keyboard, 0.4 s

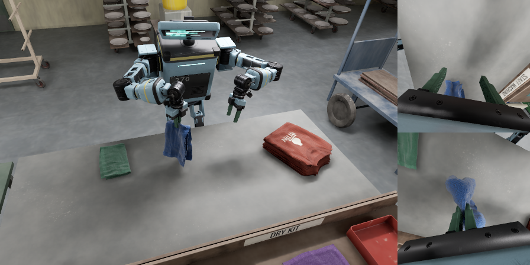R -87 906 1089, 1 100 0, 64 0 77, 7. L 212 940 1209, -19 95 -25, 33 -17 -93, 78. Base. Camera 2004, 2 66 75, 100 -3 0

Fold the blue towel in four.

R> d15 w6 e17 x1 L> d15 f5 w18 q1 l1 x3
